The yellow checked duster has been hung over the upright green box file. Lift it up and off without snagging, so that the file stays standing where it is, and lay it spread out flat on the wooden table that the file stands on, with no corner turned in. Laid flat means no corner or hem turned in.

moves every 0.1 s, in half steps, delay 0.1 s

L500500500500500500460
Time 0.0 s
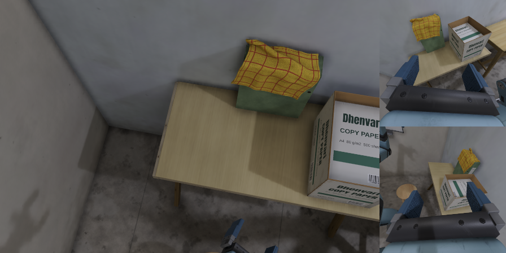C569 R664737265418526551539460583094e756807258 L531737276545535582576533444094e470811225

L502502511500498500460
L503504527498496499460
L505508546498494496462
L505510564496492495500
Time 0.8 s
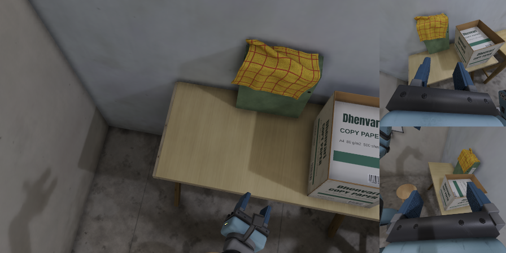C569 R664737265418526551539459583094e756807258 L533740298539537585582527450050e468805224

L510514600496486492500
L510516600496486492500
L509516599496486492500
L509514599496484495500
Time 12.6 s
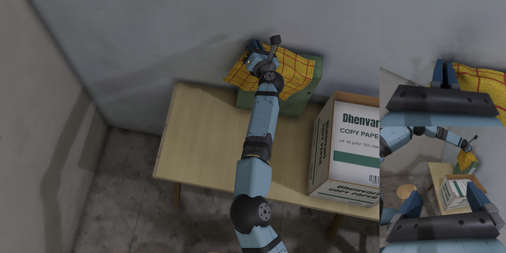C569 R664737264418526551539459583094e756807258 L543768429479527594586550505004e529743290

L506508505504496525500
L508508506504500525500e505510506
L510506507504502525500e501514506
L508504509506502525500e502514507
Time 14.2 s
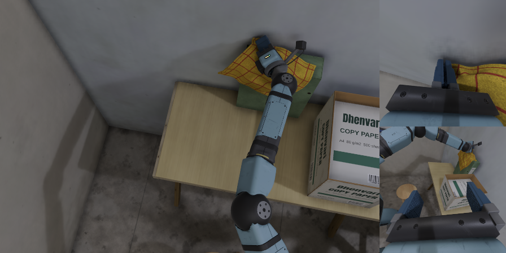C569 R664737265418526551539460583094e756807258 L549762429472511595548588504003e530746291

L499472494
L498486499
hold
hold
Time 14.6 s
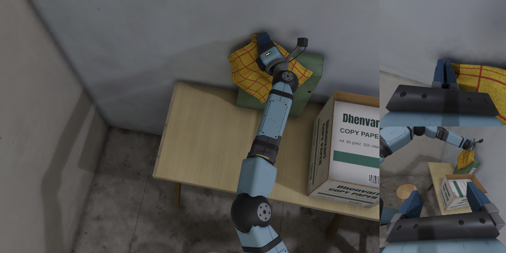C569 R664737265418526551539459583094e756807258 L549757429472511595548588504003e530743290

hold
hold
hold
hold
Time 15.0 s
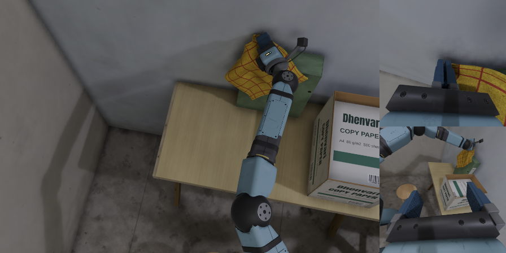C569 R664737265418526551539460583094e756807258 L549757429472511595548588504003e530743290

hold
hold
hold
hold
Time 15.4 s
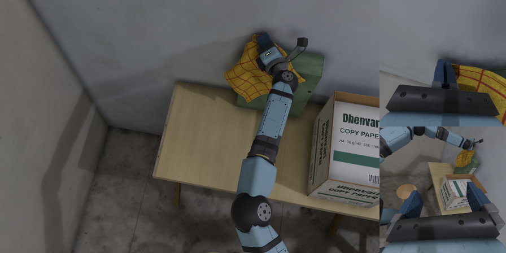C569 R664737265418526551539460583094e756807258 L549757429472511595548588504003e530743290

hold
hold
hold
hold
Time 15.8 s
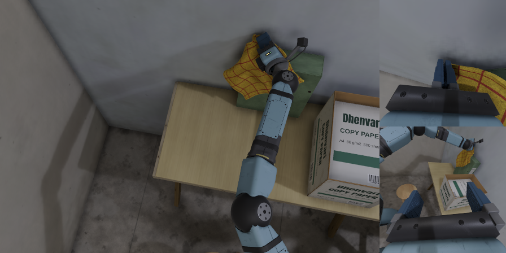C569 R664737265418526551539460583094e756807258 L549757429472511595548588504003e530743290

hold
hold
hold
hold
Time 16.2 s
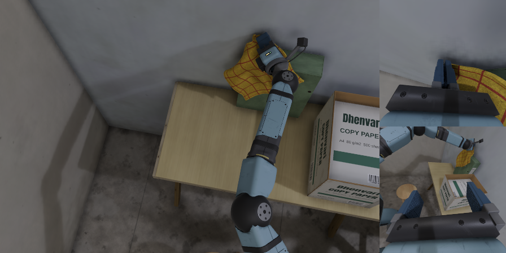C569 R664737265418526551539460583094e756807258 L549757429472511595548588504003e530743290

hold
hold
hold
hold
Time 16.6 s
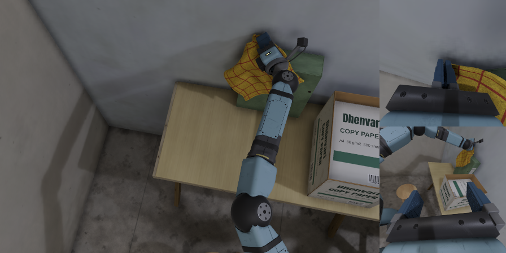C569 R664737265418526551539460583094e756807258 L549757429472511595548588504003e530743290

L500492497501500496500
L498484493500498490500
L496476489498496483500
L495472486497496480500
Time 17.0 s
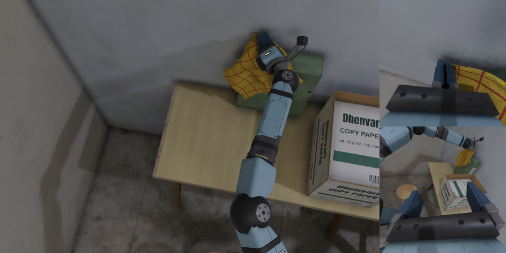C569 R664737265418526551539460583094e756807258 L549755428472512595553585504003e529742289

L495470486498496479500
L495470486500494477500
L497472488498494476500
L496472485497496478500
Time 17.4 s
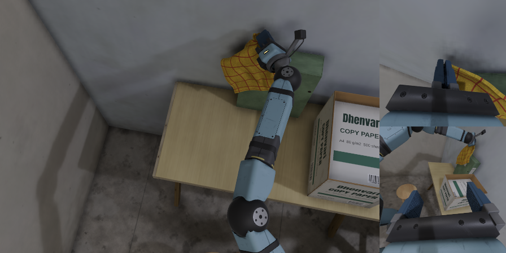C569 R664737265418526551539460583094e756807258 L548749425471518594566575506003e527739287

L496474479497496478500
L493480472498494476500
L491484461497492473500
L491488451497492470500e456492472
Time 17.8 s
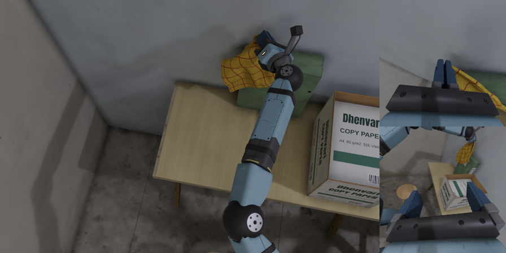C569 R664737265418526551539460583094e756807258 L546743419471526592578562507003e524736284

L490490443495492469500e449496467
L488494439495492469500
L491494438494490471500
L492496437494490471500
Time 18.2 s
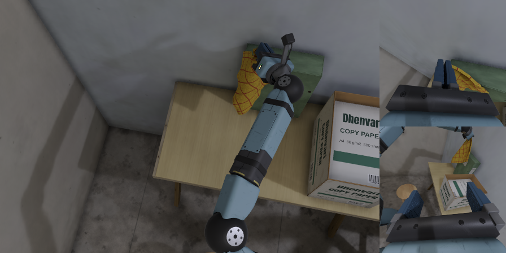C569 R664737265418526551539460583094e756808258 L544741406472535590590543511003e513734277

L497500433495490469500
L501506426495490469500e450508463
L506510418495486474500e455508464
L511516408494480478500e461504466
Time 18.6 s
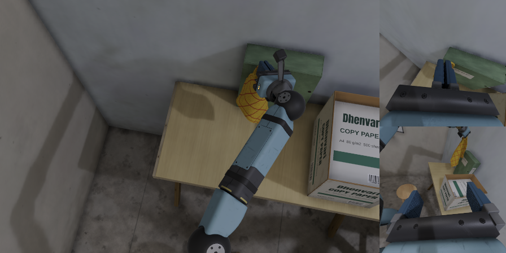C569 R664737265418526551539460583094e756807258 L544742390474544586596522517003e503734268

L518518406494480481500e467502468
L520522406495480484500e471502471
L520524406495480484500e475504474
L520524410495482484500e478504476
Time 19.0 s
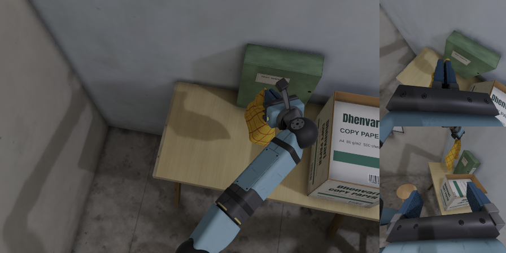C569 R664737265418526551539460583094e756807258 L548746369468550580595510531003e495735261

L521522418495484486500e483504480
L517518430496484489500
L512514447497488490500
L509510464498492493500
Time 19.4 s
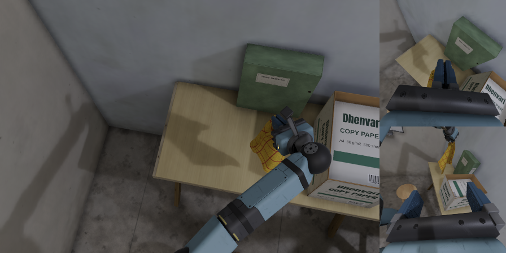C569 R664737265418526551539460583094e756807258 L552750352465556575591502541003e491736256

L503506482
L501502496498498499500
hold
hold
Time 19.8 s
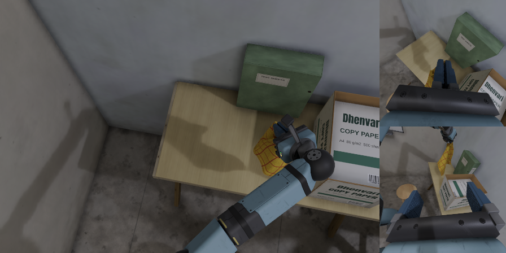C569 R664737265418526551539460583094e756807258 L553751349464557574590500544003e490736255

hold
hold
hold
hold
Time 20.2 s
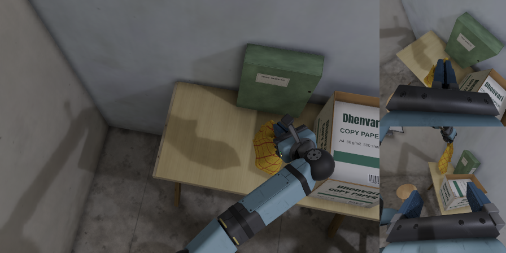C569 R664737265418526551539460583094e756807258 L553751349464557574590500544003e490736255

hold
hold
hold
hold
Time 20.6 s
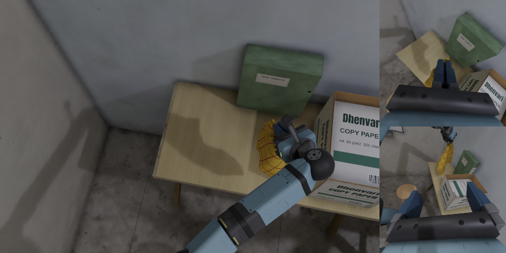C569 R664737265418526551539460583094e756807258 L553751349464557574590500544003e490736255

hold
hold
hold
hold
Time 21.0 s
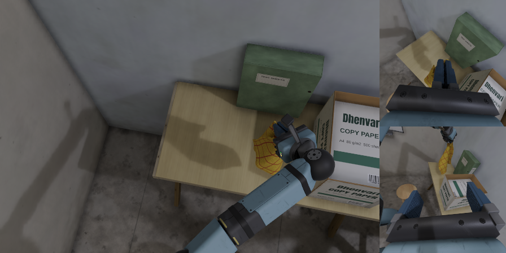C569 R664737265418526551539460583094e756807258 L553751349464557574590500544003e490736255

hold
hold
hold
hold
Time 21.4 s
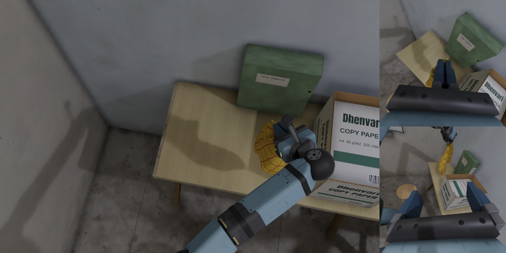C569 R664737265418526551539460583094e756807258 L553751349464557574590500544003e490736255

hold
hold
hold
hold
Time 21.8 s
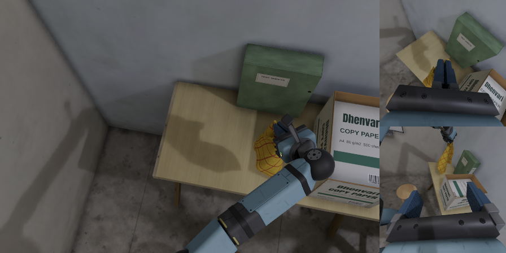C569 R664737265418526551539460583094e756807258 L553751349464557574590500544003e490736255

hold
hold
hold
hold
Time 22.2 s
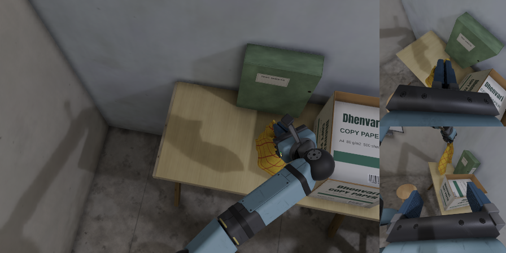C569 R664737265418526551539460583094e756807258 L553751349464557574590500544003e490736255

hold
hold
hold
hold
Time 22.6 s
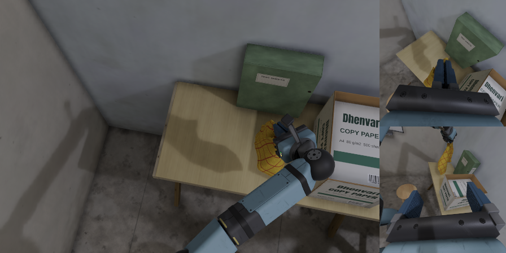C569 R664737265418526551539460583094e756807258 L553751349464557574590500544003e490736255

hold
hold
hold
hold
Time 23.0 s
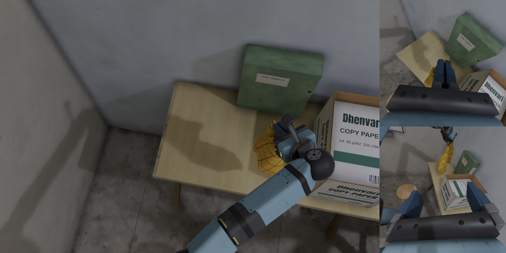C569 R664737265418526551539460583094e756807258 L553751349464557574590500544003e490736255

hold
hold
hold
hold
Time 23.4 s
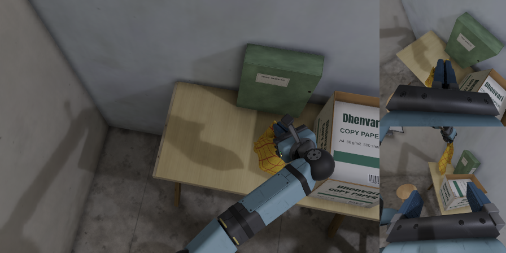C569 R664737265418526551539460583094e756807258 L553751349464557574590500544003e490736255

hold
hold
hold
hold
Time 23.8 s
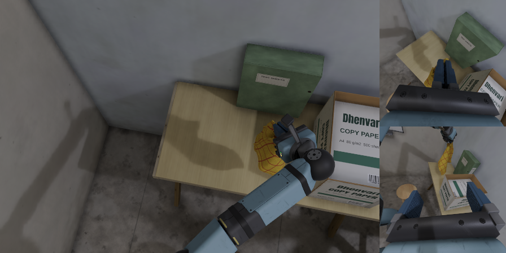C569 R664737265418526551539460583094e756807258 L553751349464557574590500544003e490736255

hold
hold
hold
hold
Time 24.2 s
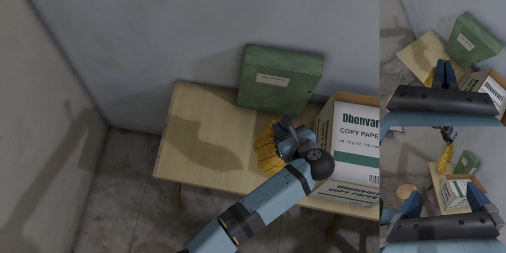C569 R664737265418526551539460583094e756807258 L553751349464557574590500544003e490736255

hold
hold
hold
hold
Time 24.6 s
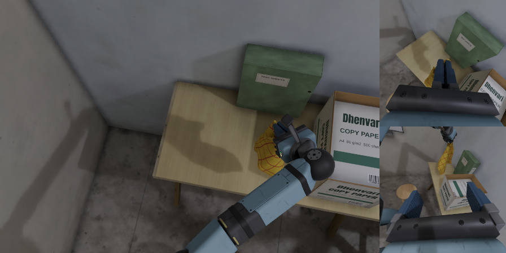C569 R664737265418526551539460583094e756807258 L553751349464557574590500544003e490736255

hold
hold
hold
hold
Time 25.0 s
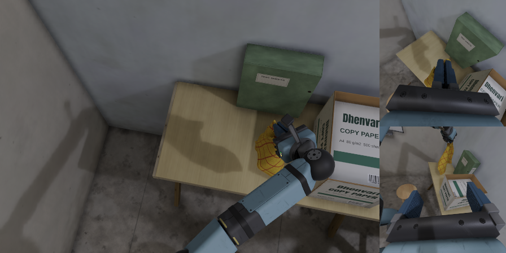C569 R664737265418526551539460583094e756807258 L553751349464557574590500544003e490736255

hold
hold
hold
hold
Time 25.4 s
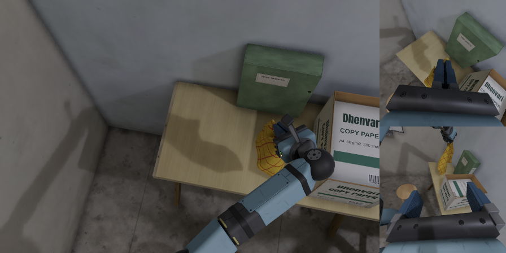C569 R664737265418526551539460583094e756807258 L553751349464557574590500544003e490736255

hold
hold
hold
R500508500e500508500 L500508500e500510503
R500522500e500522500 L500522500e500524503
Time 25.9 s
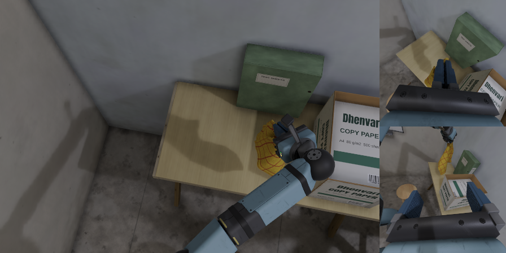C569 R664737265418526551539459583094e756807258 L553751349464557574590500544003e490736255

R500536500e500536500 L502538501e499536502
R500546500e502546497 L502548501e499542502
R500550500e504548495 L500548500e500542500
R500546500e501546498 L500544500e500542500
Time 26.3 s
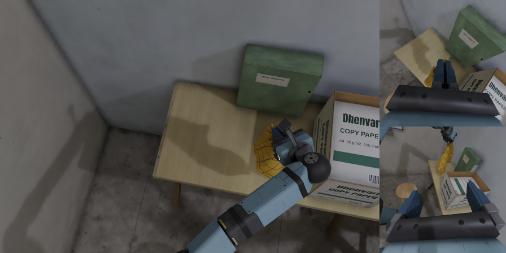C569 R664746265418526551539460583094e756815257 L553760349464557574590500544003e490743255

R500542500e500542500 L500542500e500542500
R500540500e500540500 L500542500e500542500
R500540500e500540500 L500542500e500542500
R500538500e499540502 L500540500e500540500
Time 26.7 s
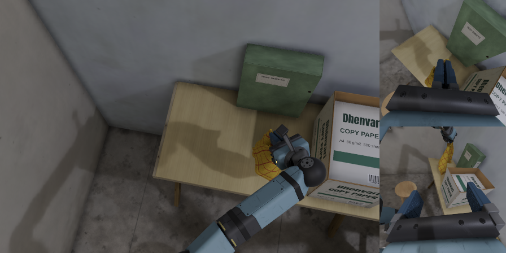C569 R664756265418526551539460583094e756825257 L553770349464557574590500544003e490752255

R500534500e498536503 L500534500e500538500
R500524500e498524506 L500522500e501532498
hold
hold
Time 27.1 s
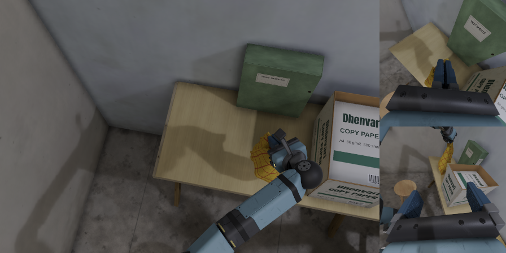C569 R664762265418526551539460583094e756832258 L553776349464557574590500544003e490761255

hold
hold
hold
hold
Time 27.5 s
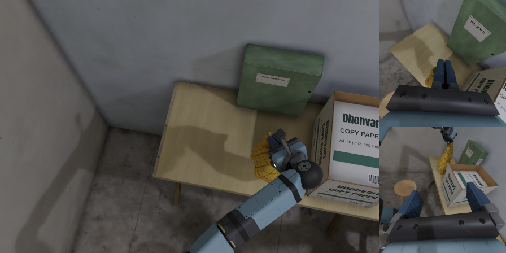C569 R664762265418526551539460583094e756832258 L553776349464557574590500544003e490761255

hold
hold
hold
hold
